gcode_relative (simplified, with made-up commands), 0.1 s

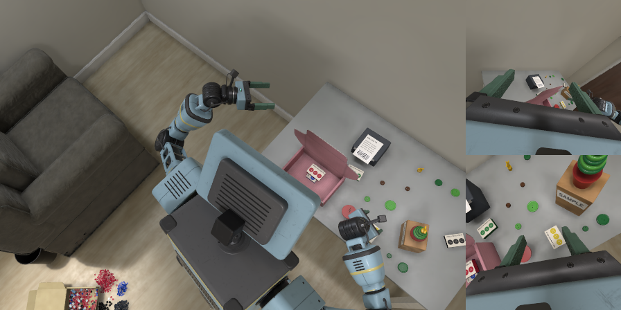R 472 -215 142, 55 -12 -83, -21 -98 1, 72. L 461 342 431, 78 -58 -25, -48 -80 35, 110. Base. Camera 53 -243 1689, 12 36 -92, 76 -63 -15

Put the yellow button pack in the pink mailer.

T1 G91 G1 X-5.7 Y-6.8 Z-10.6 A0.2 B0.7 C3.3 S72.5
